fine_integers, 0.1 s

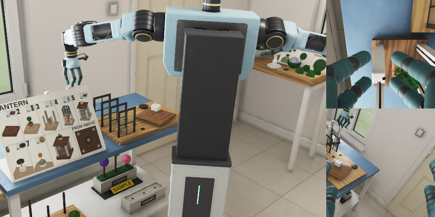R 491 -313 446, 30 95 -12, 88 -22 43, 112, tips 19 -66 131, 19 66 131, -19 66 131, -19 -66 131. L 442 606 202, 3 -2 -100, -72 -69 0, 23, tips 19 20 131, 19 -19 131, -19 -20 131, -19 20 131. Base. Camera -1341 139 879, 91 1 -41, 3 -100 5
49090,-31258,44645,-13301,-15309,-16421,11170,1858,-6584,13116,1857,6569,13122,-1857,6569,13121,-1857,-6568,13122,44214,60573,20186,28789,-12318,540,2313,1857,1985,13067,1857,-1948,13094,-1857,-1954,13086,-1857,1960,13087,0,0,0

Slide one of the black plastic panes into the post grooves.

49038,-31267,44660,-13299,-15294,-16428,11170,1857,-6583,13117,1857,6567,13123,-1857,6567,13123,-1857,-6567,13123,43559,56438,23586,28683,-12274,1268,1498,1857,1724,13053,1857,-1556,13019,-1857,-1583,13012,-1857,1589,13013,-3,-10,-4
